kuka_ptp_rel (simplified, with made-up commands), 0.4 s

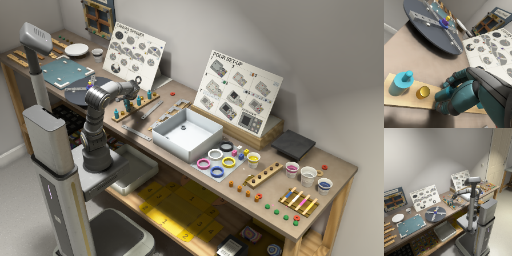R joints -73 -19 -61 129 20 37 -64, 382 122 885, 0 0 -100, 50 87 0, 33, tips 13 17 105, 20 62 105, 5 62 105. Torso joints 417. Base. Camera -862 -1423 2248, 60 52 -61, 66 -75 -1

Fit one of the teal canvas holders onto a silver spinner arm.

GRIP(18.3)
SET_thumb({thumb_x -0.1, thumb_y 9.0, thumb_z 0.0})
SET_index({index_x 0.0, index_y -7.4, index_z 0.0})
SET_middle({middle_x 0.0, middle_y -6.6, middle_z 0.1})
